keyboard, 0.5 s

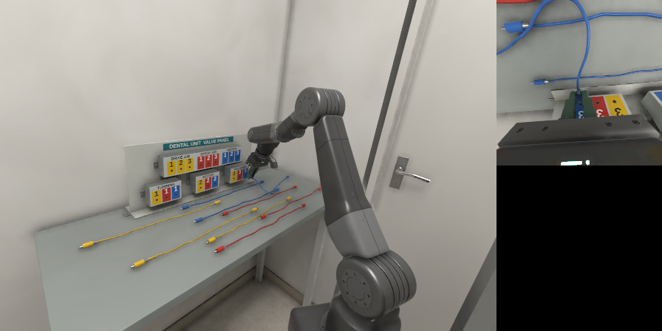R 42 387 1017, -30 91 29, -71 0 -71, 11. Base. Camera 1298, 2 31 95, 100 -8 0

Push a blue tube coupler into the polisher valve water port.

> a14 w14 i1 j1 x11
